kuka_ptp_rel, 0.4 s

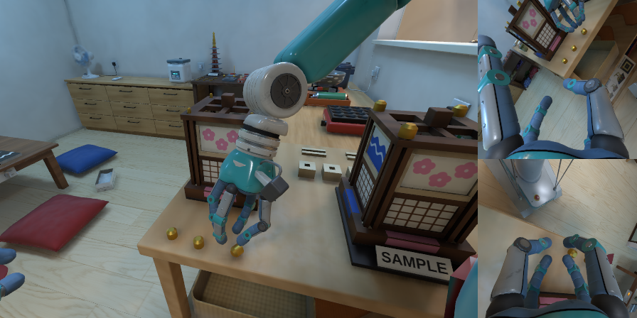R joints 75 66 -108 121 85 -32 48, 327 -199 54, -6 41 -91, 96 27 6, 27, tips 0 -20 123, 21 0 123, 0 20 123, -21 0 123. L joints 66 51 -101 107 -120 -12 -84, 403 37 105, 17 -91 -37, -98 -19 0, 28, tips 0 21 123, 95 0 110, 0 -21 123, -92 0 112. Torso joints 475. Base. Head -41 30. Camera 145 -59 313, 66 -57 -50, -65 -76 0

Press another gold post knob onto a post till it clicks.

R: PTP_REL {A1 4.25, A2 -5.55, A3 0.01, A4 -2.42, A5 0.33, A6 -7.35, A7 -8.79}
R: GRIP(26.8)
L: GRIP(27.6)
